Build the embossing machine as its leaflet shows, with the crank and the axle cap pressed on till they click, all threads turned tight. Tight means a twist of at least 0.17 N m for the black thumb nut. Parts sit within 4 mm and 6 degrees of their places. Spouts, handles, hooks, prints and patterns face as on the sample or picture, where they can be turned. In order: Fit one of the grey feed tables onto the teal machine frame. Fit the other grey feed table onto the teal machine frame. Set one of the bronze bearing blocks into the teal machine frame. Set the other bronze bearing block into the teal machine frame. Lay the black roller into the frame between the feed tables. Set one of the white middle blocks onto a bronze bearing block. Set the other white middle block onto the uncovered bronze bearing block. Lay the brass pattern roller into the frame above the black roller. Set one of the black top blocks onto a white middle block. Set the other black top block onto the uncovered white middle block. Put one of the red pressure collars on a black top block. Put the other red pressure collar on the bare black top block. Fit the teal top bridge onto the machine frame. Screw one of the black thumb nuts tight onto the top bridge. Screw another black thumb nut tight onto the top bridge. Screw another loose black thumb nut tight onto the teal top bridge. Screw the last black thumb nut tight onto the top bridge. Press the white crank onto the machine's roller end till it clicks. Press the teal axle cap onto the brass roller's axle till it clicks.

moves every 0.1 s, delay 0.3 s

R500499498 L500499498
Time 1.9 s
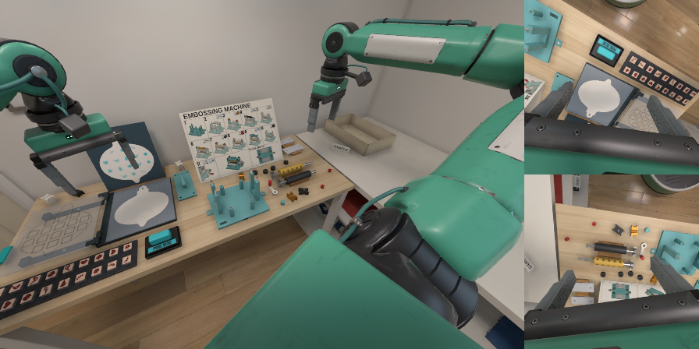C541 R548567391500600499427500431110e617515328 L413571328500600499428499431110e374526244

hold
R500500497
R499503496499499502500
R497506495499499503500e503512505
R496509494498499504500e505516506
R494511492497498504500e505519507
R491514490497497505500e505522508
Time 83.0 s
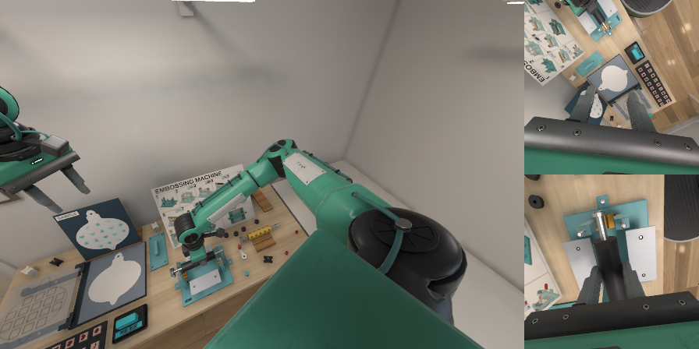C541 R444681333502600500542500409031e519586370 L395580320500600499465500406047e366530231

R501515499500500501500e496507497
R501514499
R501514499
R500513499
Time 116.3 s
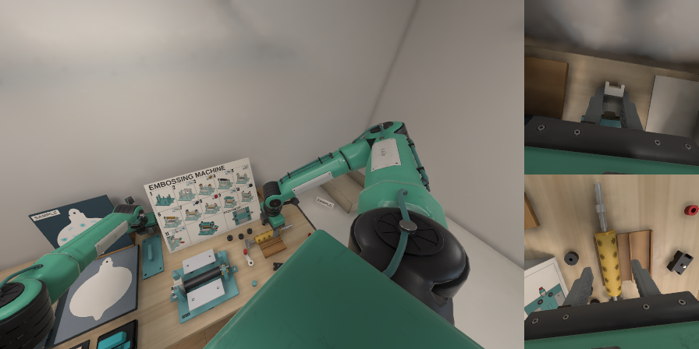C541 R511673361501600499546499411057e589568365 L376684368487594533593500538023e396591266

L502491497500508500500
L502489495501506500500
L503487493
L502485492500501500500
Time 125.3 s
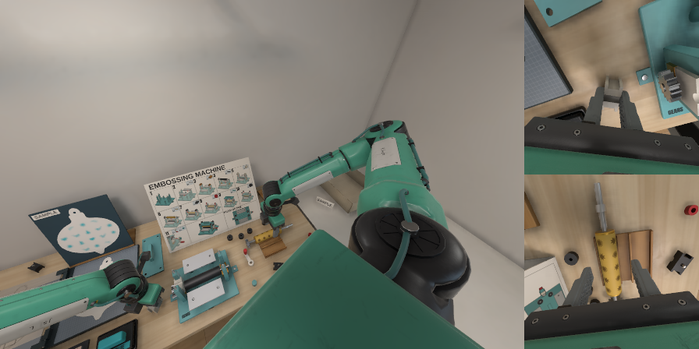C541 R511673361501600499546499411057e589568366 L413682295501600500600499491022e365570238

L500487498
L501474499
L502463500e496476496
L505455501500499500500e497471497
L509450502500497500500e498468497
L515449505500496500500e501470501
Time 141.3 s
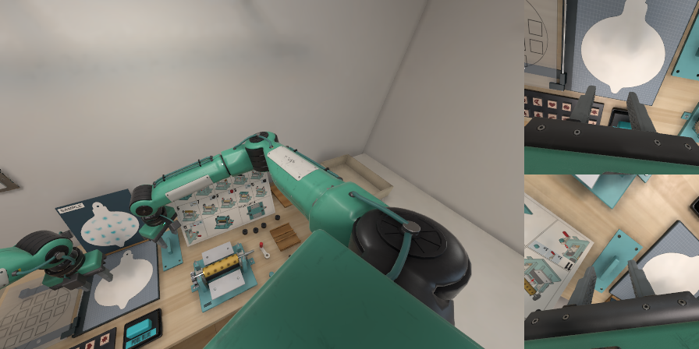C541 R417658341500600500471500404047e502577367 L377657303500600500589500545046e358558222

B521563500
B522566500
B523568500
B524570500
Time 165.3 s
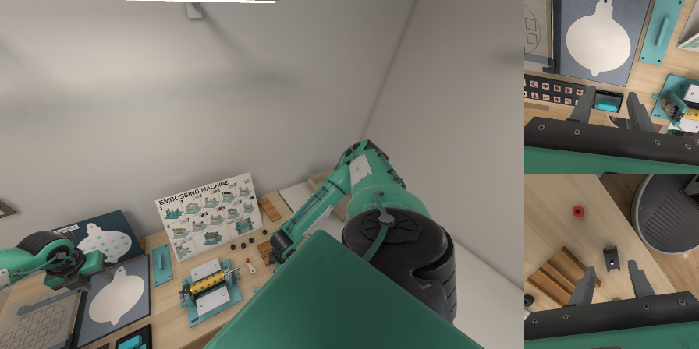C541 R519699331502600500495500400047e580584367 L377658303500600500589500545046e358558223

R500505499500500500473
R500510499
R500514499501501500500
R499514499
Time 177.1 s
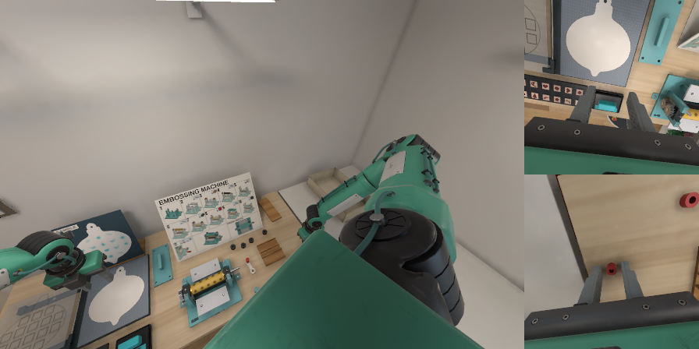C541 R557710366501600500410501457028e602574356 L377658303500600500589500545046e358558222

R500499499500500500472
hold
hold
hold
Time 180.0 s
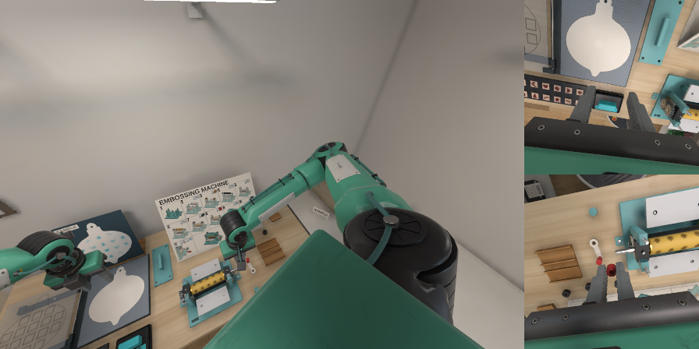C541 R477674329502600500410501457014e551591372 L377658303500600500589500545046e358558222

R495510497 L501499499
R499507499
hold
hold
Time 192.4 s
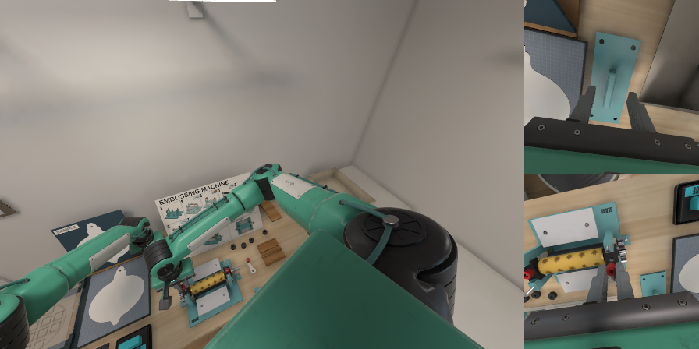C541 R434678309501600500409501458013e508602360 L390697342500600500589500546046e392593261

R501508499
R501507499500500500500
R500506499
R500506499
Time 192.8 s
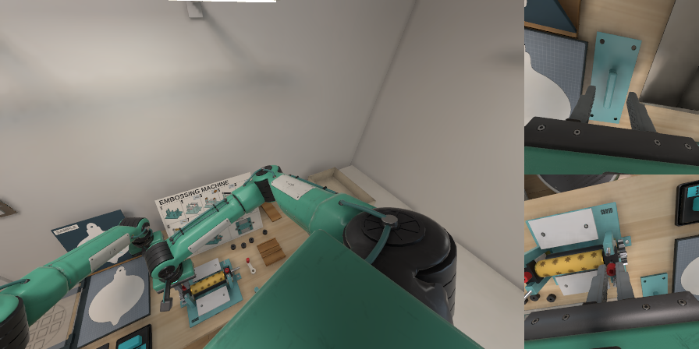C541 R434682309501600500409501458013e508604359 L390697342500600500589500546046e392593261

R500506499
R501505499
R501503499
hold
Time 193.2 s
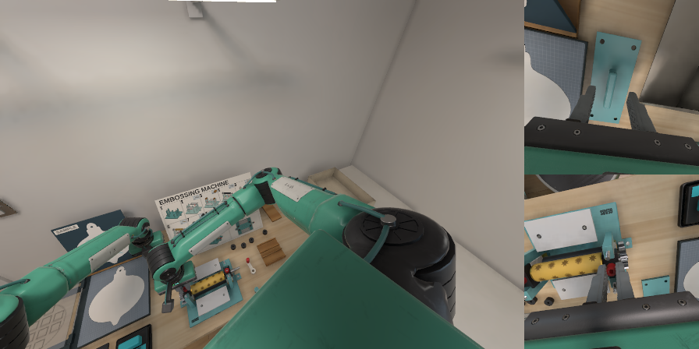C541 R434684309501600500409501458013e508605358 L390697342500600500589500546046e392593261

R500500499
hold
hold
R500500499500500500512 L500504498500500500481
L500510498
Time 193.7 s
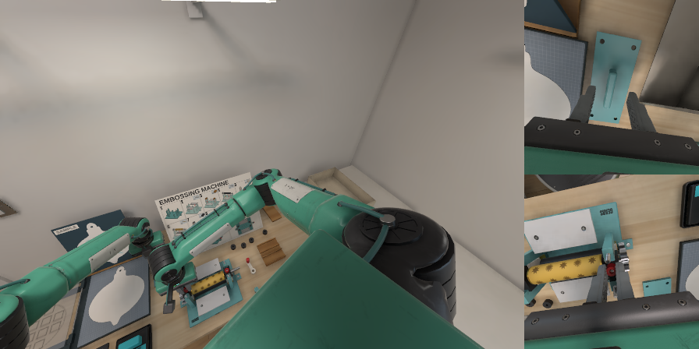C541 R434686309501600500409501458013e508606358 L390697342500600500589500546046e392593261

L500514498
R501498499 L499515498
R501493499500499500500 L500515498
R501485500500497500500e498490505 L501514498500501500500
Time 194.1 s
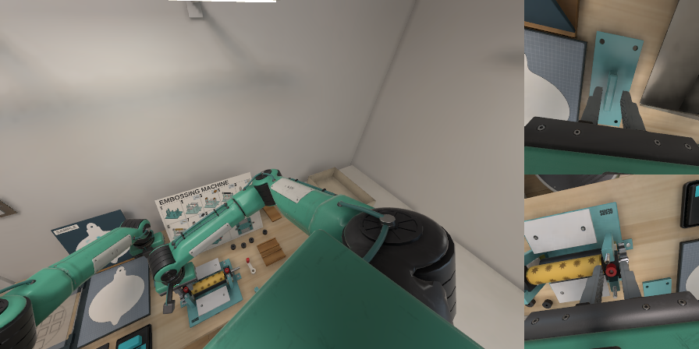C541 R434686309502600500409501457025e508606358 L390701342500600500589500546027e394597262

R502472500500493500500e498482509 L501510498
R503461502500488500500e499477511 L501506498
R505454504500484500500e502473513
R509454506500482500500e505471514 L500499498500500500472
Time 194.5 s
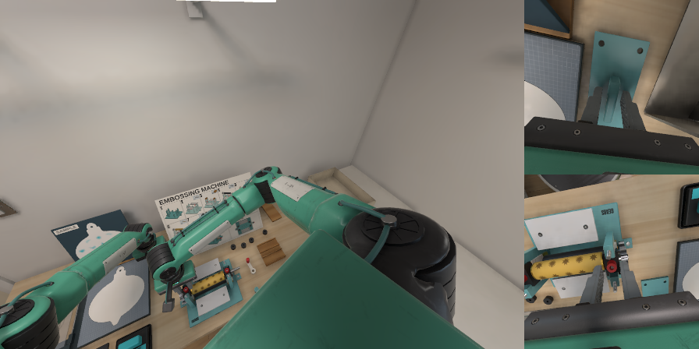C541 R435680309501600500412501453025e508602360 L390707342501600500589499545027e399602263

R512458509501481500500
R514466511500481500500
R515475514500480500500
R516480516500480500500
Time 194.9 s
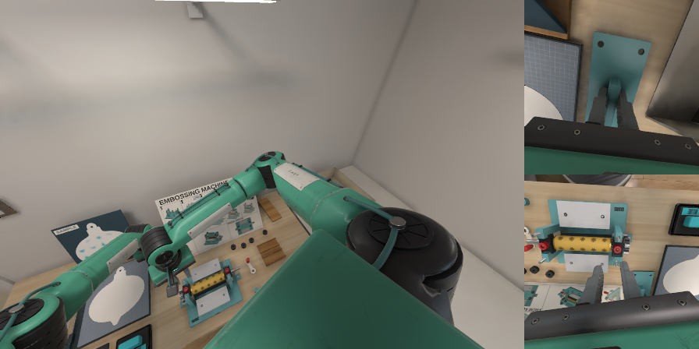C541 R438661312501600500426501433025e510590366 L390708342501600500589499545013e401602264

R518486516501481499500
R519490517501481499500 L501497498
R520495518500481500500 L501493498
R521498519500481500500 L501485498501501500500
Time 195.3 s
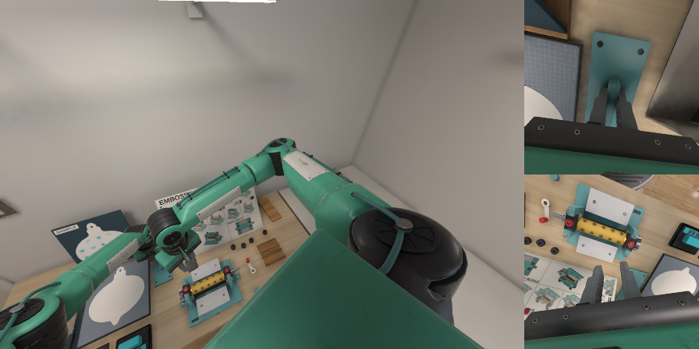C541 R445652319501600501452501413025e518583371 L390708342501600500589499545013e401602264

R523502520500480500500e527490506 L501471498501502500500
R523505519500480500523 L501458498500503500500
R523507521500481500500 L501449497500504500500
R524509522500481500500 L503445497500506500500e477462497
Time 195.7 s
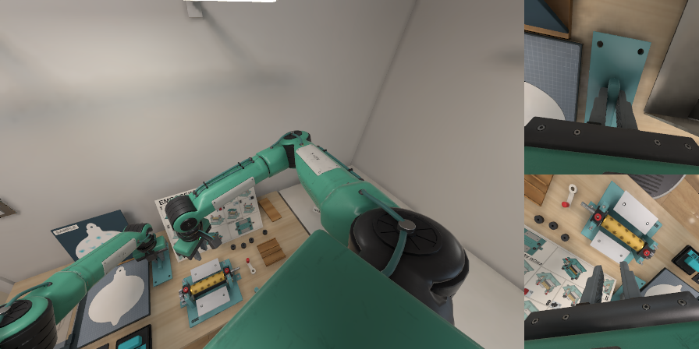C541 R454652328500600500479500402025e530578374 L390700342500600501590499544013e395598261

R524511522501480500500 L505443497500507500500
R524512522501480500500 L507443497500508500500
R524512522500481499500 L508444495500509500500
R524511522500481500500 L510444495499511499500
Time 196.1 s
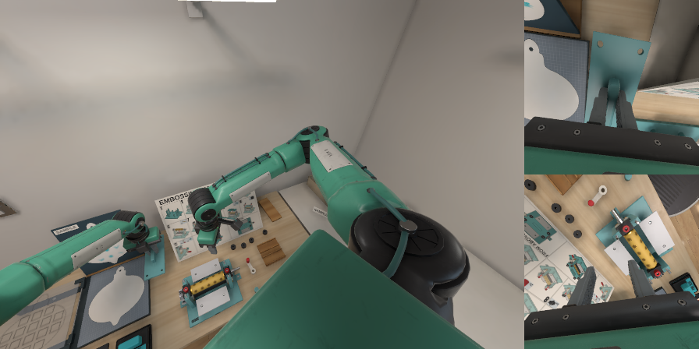C541 R463656337500600500503500400048e544576375 L391681341500600501593500537013e383581258

R524511522501481500500 L514446493499513499500
R525512522501480500500 L518448492500515500500
R524512523500480500500e523495497 L521455490500517500500
R524511523500481500500e520493497 L524464489500519500500
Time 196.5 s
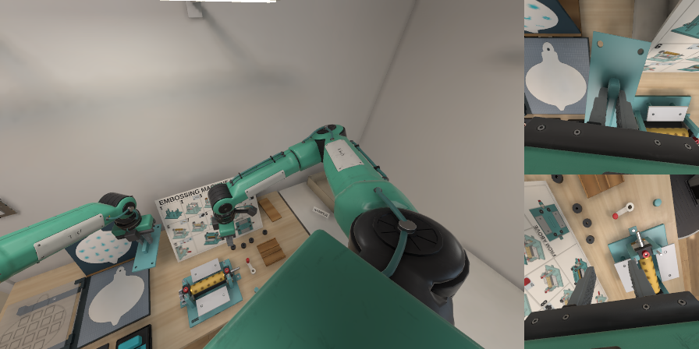C541 R475662348500600500535500406048e556575375 L396656339500600500598500519013e377567255

R524511523500481500500 L526475487500519500500
R523511522501480500500 L526483487500519500500
R524512522501480500500 L527492487500519499500
R523513521500481499500 L528499487500519500500e504496505
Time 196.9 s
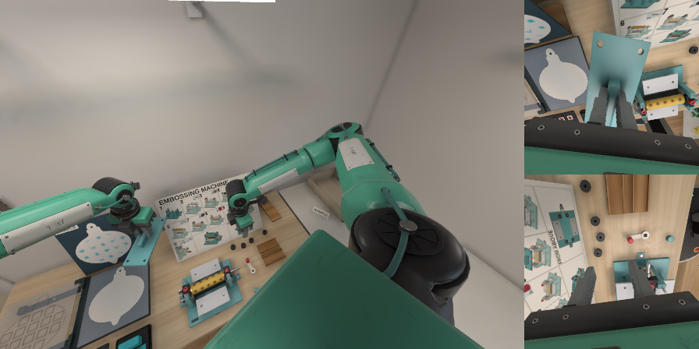C541 R485667359500600499560499420048e567572373 L406643335500600501600500492013e374557252

R522515521500481499500 L530505487500519500500
R521517520501480500500 L530509487500518500500
R521520518501480500500 L529515486499518500500
R519523517500480500500 L530517485500519500500
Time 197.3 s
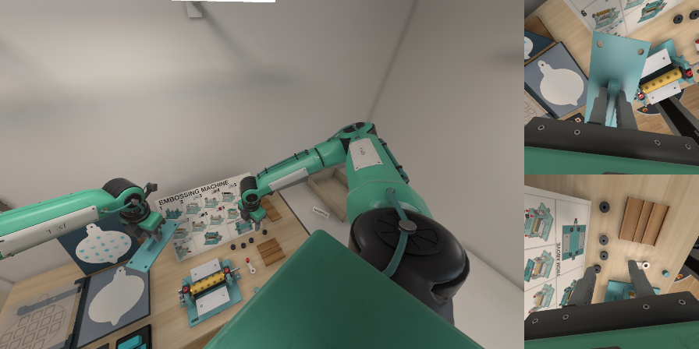C541 R494673368501600499580499440048e574572371 L418644330500600501594500465013e375554253

R516526515500481500500 L530517485500519500500
R514530513500481500500 L530517485500519500500
R511533510501482500500e489511502 L530516486500518500500
R508535507501483500500e485512503 L530517486500518500500
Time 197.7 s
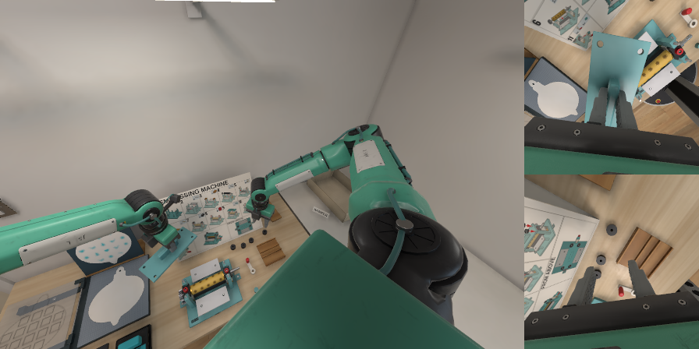C541 R501683375501600499593499462048e577574370 L429651325500600500582500443013e377558256

R505531503501486500500e483513503 L530518486500518500500
R502525501500490500500 L530517486500518499500
R501515499500495500500 L527517487500517500500
R500508499500497500500 L524517488500515500500
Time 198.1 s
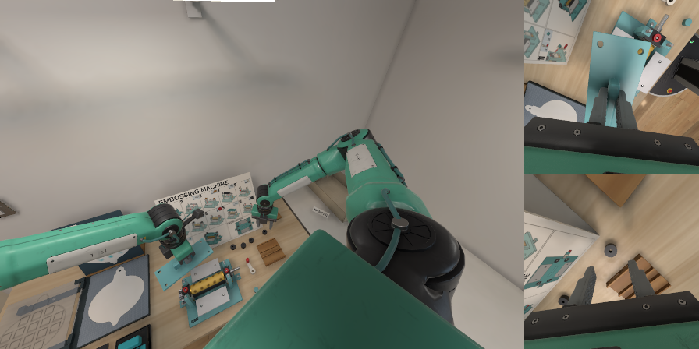C541 R505697379501600500599499486048e572578370 L442658320500600500564500423013e381563260

L518517491500511500500
L511516493500507500500
L505510496
L502502498500501500500
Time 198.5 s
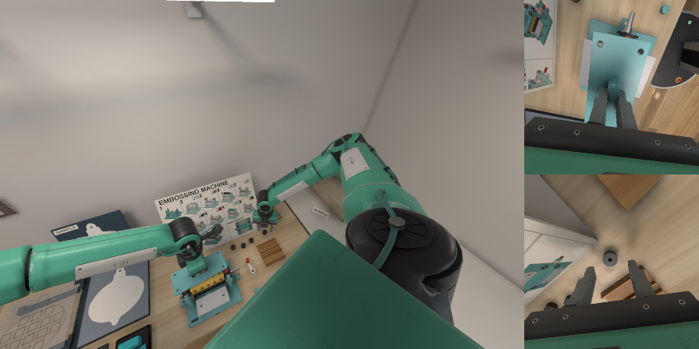C541 R505702379501600499600499492048e570581371 L452667316501600500545500411013e386568264

R500499498 L500498499
R500499498
hold
hold
hold
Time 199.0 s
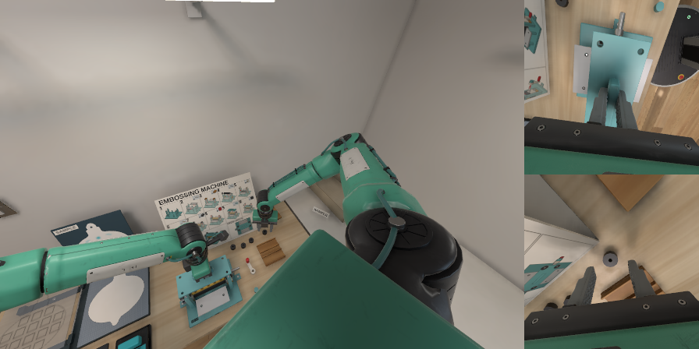C541 R505702379501600499600499492048e570581371 L453669315501600500543500410013e387570265

R499498498
L499498498
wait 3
L500501499
L500503499
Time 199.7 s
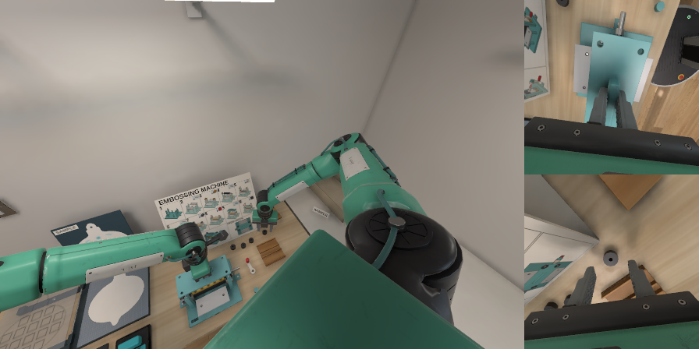C541 R505702379501600499600499492048e570581371 L453669315501600500543500410013e387570265

hold
L501500498
hold
L500498498
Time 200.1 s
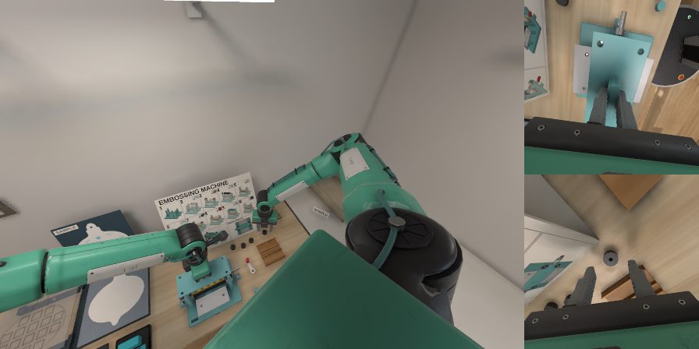C541 R505702379501600499600499492048e570581371 L453670315501600500543500410013e387571265

hold
hold
L500502499
L500505499
L500506499500500501500
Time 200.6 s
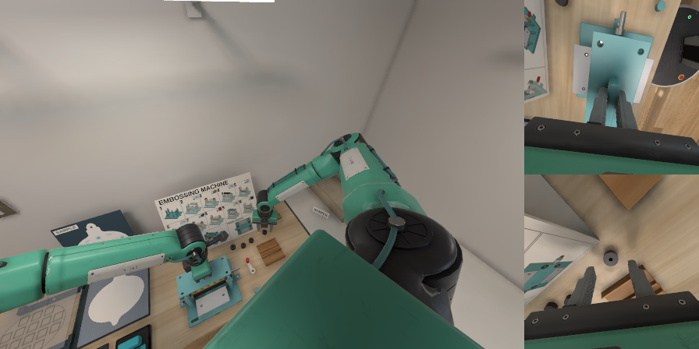C541 R505702379501600499600499492048e570581371 L453670315501600500543500410013e387571265

L500505499
L500505498
L500504498
L500503498
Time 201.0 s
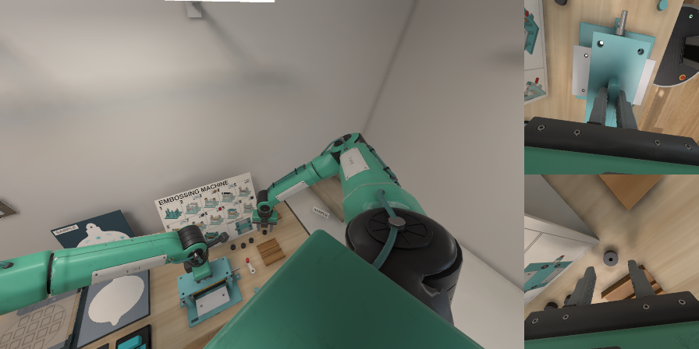C541 R505702379501600499600499492048e570581371 L453673316500600500543500410013e388572265

L500502499
hold
hold
L500498498
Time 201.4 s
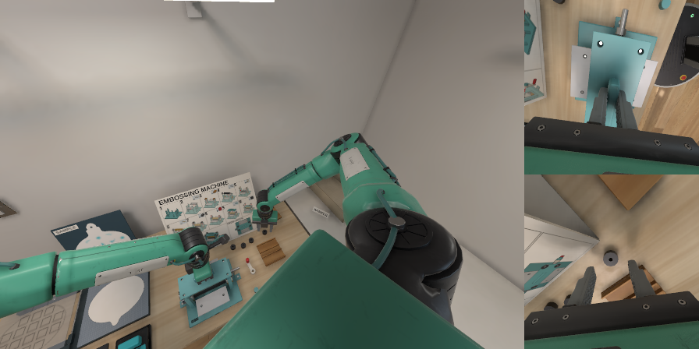C541 R505702379501600499600499492048e570581371 L453676316500600500543500410013e389574266

hold
L500499498
L500503499
L500508499
L500508498
L500506498
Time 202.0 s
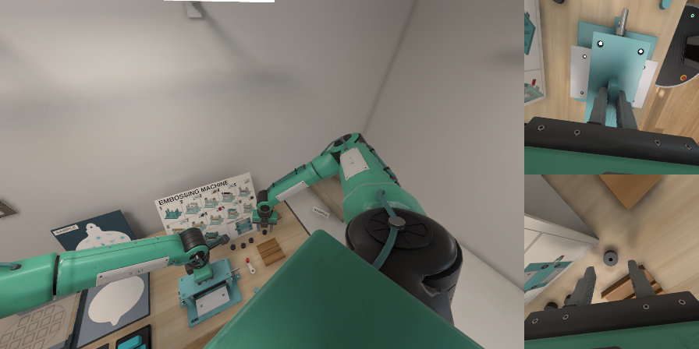C541 R505702379501600499600499492048e570581371 L453677316500600500543500410013e389575266

hold
hold
hold
hold
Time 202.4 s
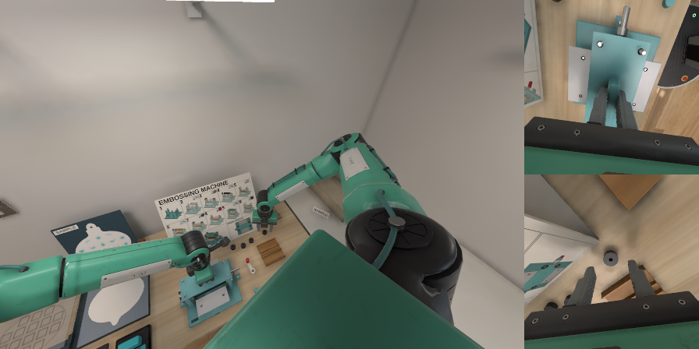C541 R505702379501600499600499492048e570581371 L453679316500600500543500410013e389577266

R501504500501500500489 L500500499500500500515
R501510502
R500515502
R499515501
R500511499 L499494498
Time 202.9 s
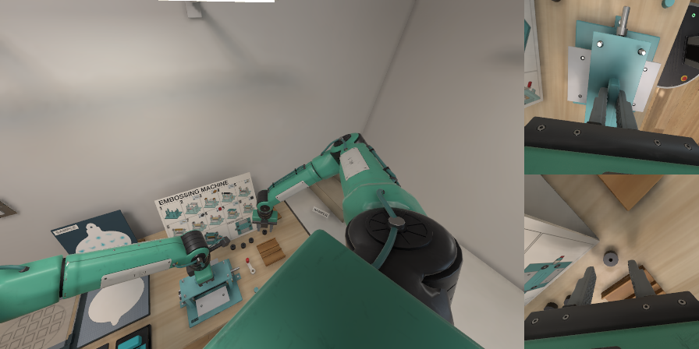C541 R505703379501600500600499492037e569582371 L453679316500600499543499410026e389577266

R500506499 L498487498e498489501
R500502499 L492478497
R500500499501500500463 L483472496
L471469493
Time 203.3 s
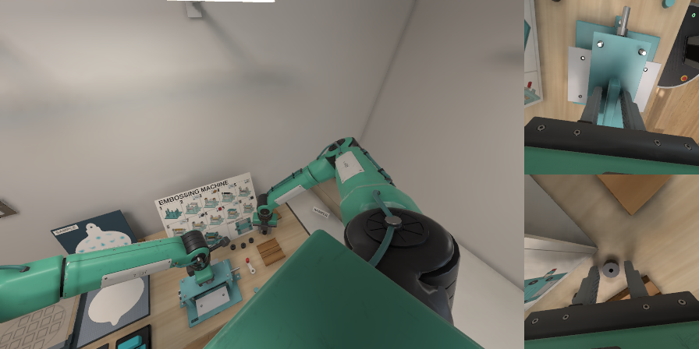C541 R505709380501600500600499492037e566585370 L453678315500600500543499410028e389575266

L462469492
R500499498 L457471491
L456472491500500500531
L456472491
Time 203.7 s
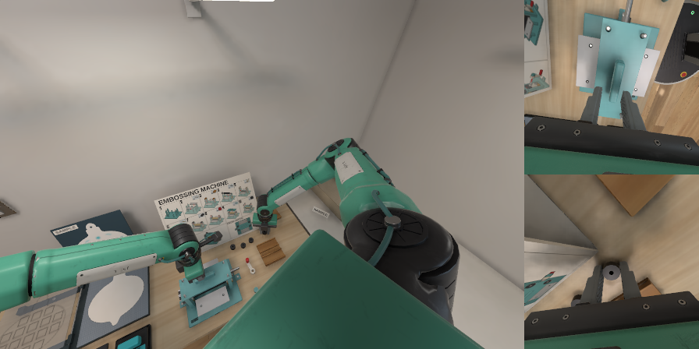C541 R505710380501600501600499492022e566585370 L443666314500600500543500410028e380565259

R501498499 L456472492
R501495499500498500500 L456472491
R500489498500496501500 L456472491e483482471
R499480498500491500500 L456472491e485481471
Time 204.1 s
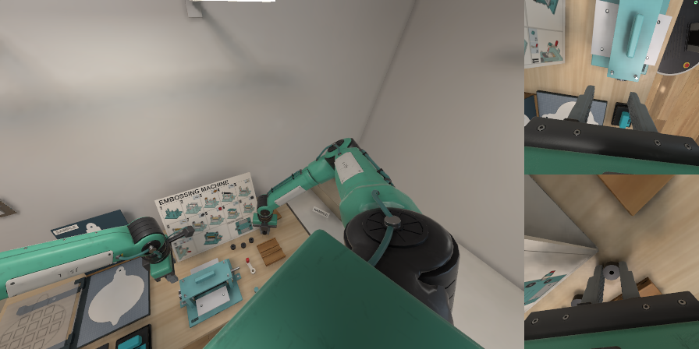C541 R506710380502600501600499492022e566585371 L423653311500600500543500410059e370556246

R499473497500487500500 L456472491
R495470494500484500500 L456473490
R490469489500482500500 L456472491
R484471484500481500500 L456473491
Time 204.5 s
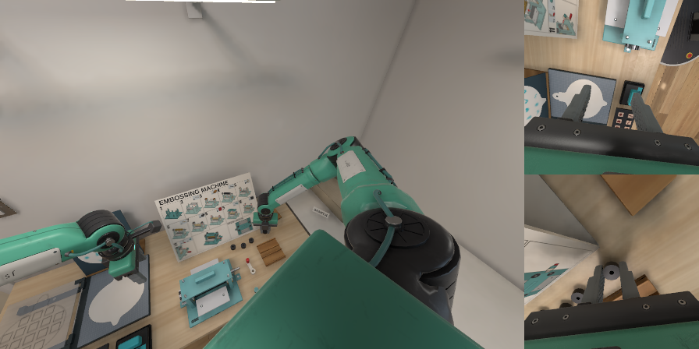C541 R505704380501600501600499501022e570581371 L407644308500600500543500410059e363549233

R479475480500481500500e489490505 L459475491
R475478477500481500500 L465480493
R472479474500481500500 L472487494
R471481472500482500500 L481497495
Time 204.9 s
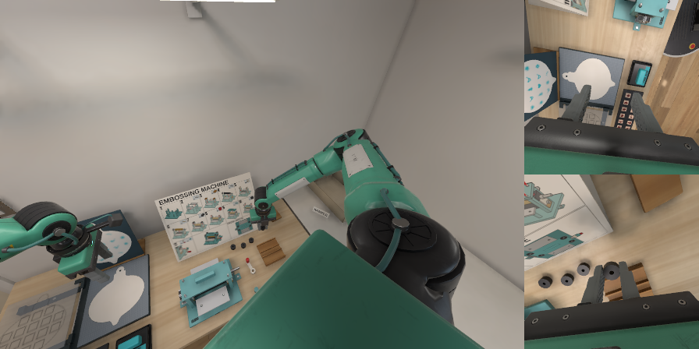C541 R500692376501600501596499527022e570576372 L388633305500600500543500410059e359544221

R469482471500482500500 L489503497
R469483470500481500500 L495506498
R469483471500481500500e467495506 L499505499
R469483471500481500500
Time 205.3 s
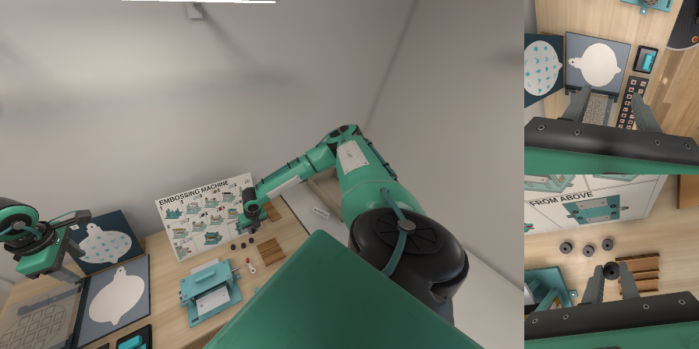C541 R487684363501600501584499555022e562575374 L377629303500600500543500410059e358544217

R469483471500482500500 L501500498
R469482470500482500500
R469482470500481500500
R469483470499481500500
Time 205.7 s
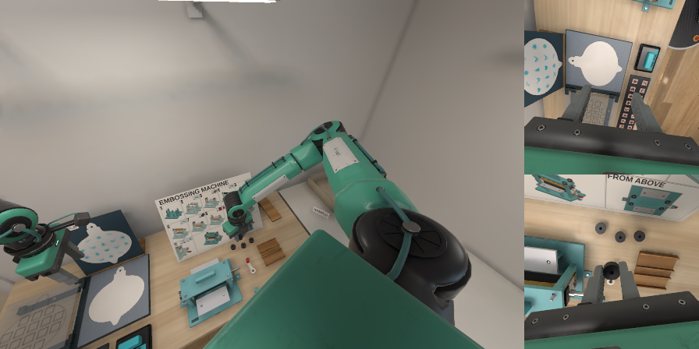C541 R475678353501600501567499574022e548573376 L377631303500600500543499410059e358544217

R469483470499481500500
R468483471500481500500e458493496
R468483471500481500500e456492494
R470484471500481500500
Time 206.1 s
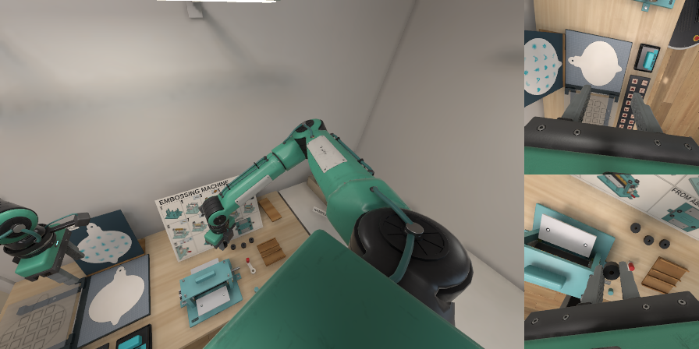C541 R460670339501600500542500591022e533571376 L377631303500600500543500410059e358544217

R470485471500481500500
R472489473500481500500
R474494475500482500500
R476499477500482501500
